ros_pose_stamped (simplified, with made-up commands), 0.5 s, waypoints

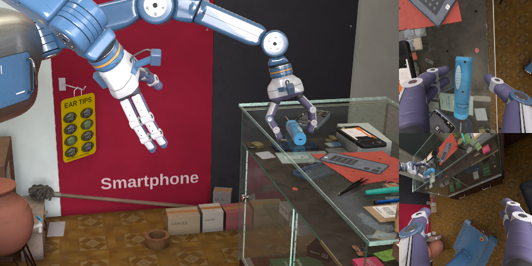R 658 -127 220, 23 62 -76, 44 -76 -49, 126, tips 0 -75 145, 12 74 147, -12 74 147. L 733 451 28, 31 -5 -95, -83 -50 -25, 65, tips 0 44 146, 12 -38 147, -12 -38 147. Camera 1240 -1081 560, -43 84 -32, 89 46 1
right_pose: {position: {x: 0.6577, y: -0.1267, z: 0.2198}, orientation: {x: -0.920, y: -0.179, z: -0.181, w: 0.299}}
right_gripper: {position: 0.1261}
right_thumb: {thumb_x: 0.0000, thumb_y: -0.0751, thumb_z: 0.1451}
right_index: {index_x: 0.0115, index_y: 0.0741, index_z: 0.1467}
right_middle: {middle_x: -0.0115, middle_y: 0.0741, middle_z: 0.1467}
left_pose: {position: {x: 0.7334, y: 0.4508, z: 0.0283}, orientation: {x: -0.854, y: 0.495, z: -0.149, w: 0.060}}
left_gripper: {position: 0.0650}
left_thumb: {thumb_x: 0.0000, thumb_y: 0.0441, thumb_z: 0.1455}
left_index: {index_x: 0.0115, index_y: -0.0381, index_z: 0.1469}
left_middle: {middle_x: -0.0115, middle_y: -0.0379, middle_z: 0.1470}

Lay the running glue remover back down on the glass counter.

right_pose: {position: {x: 0.6580, y: -0.1263, z: 0.2198}, orientation: {x: -0.920, y: -0.179, z: -0.181, w: 0.299}}
right_thumb: {thumb_x: 0.0000, thumb_y: -0.0755, thumb_z: 0.1450}
right_index: {index_x: 0.0115, index_y: 0.0734, index_z: 0.1468}
right_middle: {middle_x: -0.0115, middle_y: 0.0734, middle_z: 0.1468}
left_pose: {position: {x: 0.7260, y: 0.4526, z: 0.0952}, orientation: {x: -0.854, y: 0.493, z: -0.151, w: 0.062}}
left_gripper: {position: 0.0728}
left_thumb: {thumb_x: 0.0000, thumb_y: 0.0463, thumb_z: 0.1453}
left_index: {index_x: 0.0115, index_y: -0.0442, index_z: 0.1467}
left_middle: {middle_x: -0.0115, middle_y: -0.0440, middle_z: 0.1467}
